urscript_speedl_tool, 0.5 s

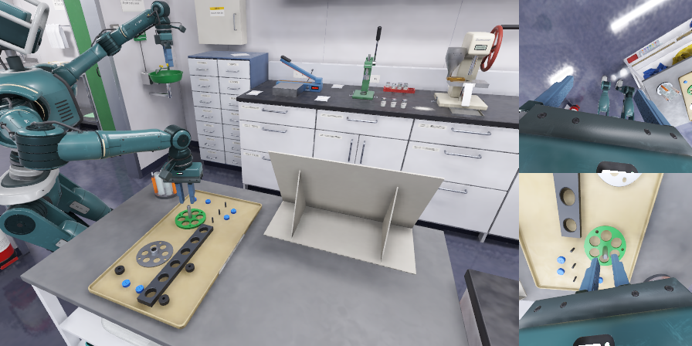R -236 508 745, 0 100 0, -100 0 4, 22. L -415 188 1381, 0 100 0, 38 0 -92, 110. Base. Camera 592, -1 49 87, 100 2 0

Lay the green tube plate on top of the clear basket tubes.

speedl(in_tool([0.000, 0.000, 0.067, 0.00, 0.00, 0.00]), a=5) # right
rq_move(204) # right
speedl(in_tool([0.000, 0.000, 0.000, 0.00, 0.00, 0.00]), a=5) # left
rq_move(0) # left
set_base([0.000, 0.000, 0.000])
